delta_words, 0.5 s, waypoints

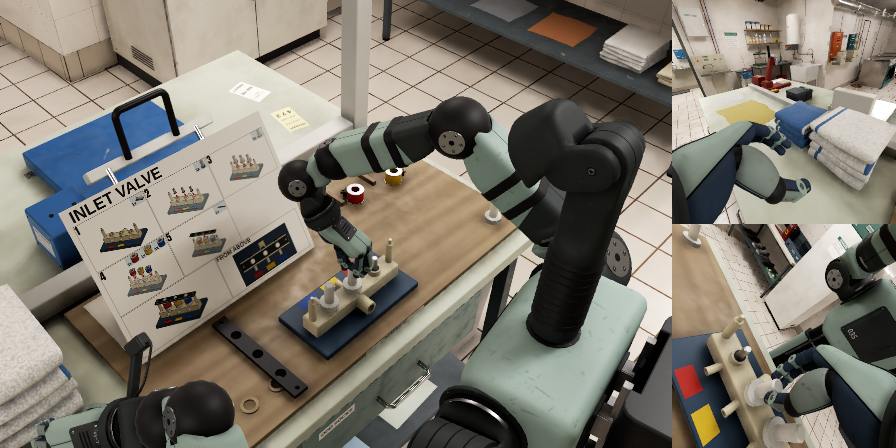R 32 944 901, 0 100 0, 90 0 -44, 13, tips 13 25 105, 20 52 106, 5 50 106, -9 34 55. L -322 791 494, -32 71 62, 89 0 46, 44, tips 13 -11 104, 19 -67 105, 5 -68 105, -8 -33 56. Camera 1060, 0 68 73, 100 0 0

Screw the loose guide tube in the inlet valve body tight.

R away 2 cw 55 close 13t503516494i498490497m499492496r500500495 L left 1 down 1 cw 1 open 1t500500500i500500500m500500500r500500500
